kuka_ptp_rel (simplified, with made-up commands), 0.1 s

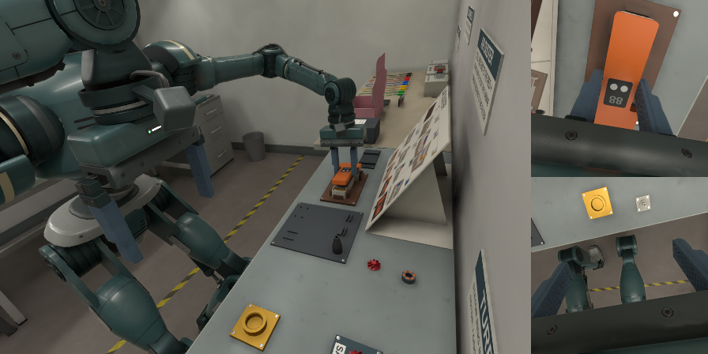R joints 108 45 -88 115 -72 98 -109, 385 -160 267, 0 0 -100, 0 -100 0, 110. L joints 80 70 -94 101 88 -71 -59, 446 350 56, 7 -12 -99, -100 0 -7, 36. Torso joints 257. Base. Camera 633 -327 445, -49 73 -48, 87 47 -16

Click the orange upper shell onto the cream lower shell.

R: PTP_REL {A1 -0.04, A2 0.03, A3 -0.02, A4 -0.03, A5 -0.03, A6 -0.02, A7 -0.07}
L: PTP_REL {A1 0.03, A2 -0.51, A3 -0.01, A4 0.01, A5 -0.11, A6 -0.50, A7 0.71}
L: GRIP(25.8)
